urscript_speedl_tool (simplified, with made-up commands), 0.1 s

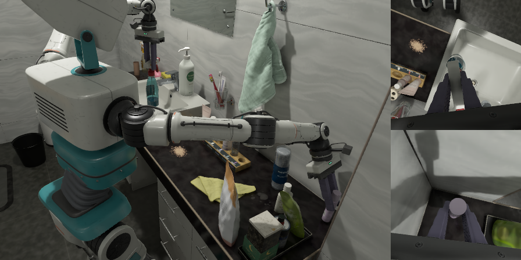R 491 691 666, 30 86 -41, -80 -1 -60, 26. L -192 424 1240, 0 100 -1, -88 0 48, 21. Base. Camera 778, 2 52 85, 100 -3 0

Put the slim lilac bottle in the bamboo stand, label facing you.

right: speedl(in_tool([0.019, 0.047, -0.121, -0.01, -0.14, -0.59]), a=5)
right: rq_move(209)
left: speedl(in_tool([0.000, 0.000, 0.000, 0.00, 0.00, 0.00]), a=5)
left: rq_move(222)
set_base([0.000, 0.000, 0.00])
